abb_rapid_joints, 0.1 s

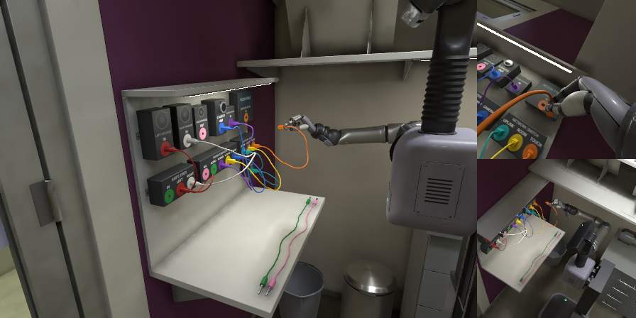R joints 105 103 66 99 44 -44 -129, 489 -382 313, 84 49 -22, 23 3 97, 0, tips 12 32 106, 14 46 106, 5 37 55, -8 36 48. Torso joints 799. Base. Camera 168 723 534, 42 -86 -30, -90 -43 -4
MoveAbsJ [105.1,102.8,66.4,98.9,44.1,-43.6,-129.2], vmax, fine, tool0;
g_MoveTo 0.0;
Set_thumb [11.9,31.9,105.7];
Set_index [13.5,45.5,106.1];
Set_middle [5.3,36.9,54.6];
Set_ring [-8.3,36.0,48.1];
Set_torso [798.9];
Set_base [0.0,0.0,0.0];

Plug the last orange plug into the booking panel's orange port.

MoveAbsJ [107.4,90.0,59.6,90.2,60.7,-55.5,-134.6], vmax, fine, tool0;
g_MoveTo 0.6;
Set_thumb [13.4,43.4,102.4];
Set_index [15.5,33.8,102.2];
Set_middle [5.2,36.9,54.5];
Set_ring [-8.3,36.0,48.0];
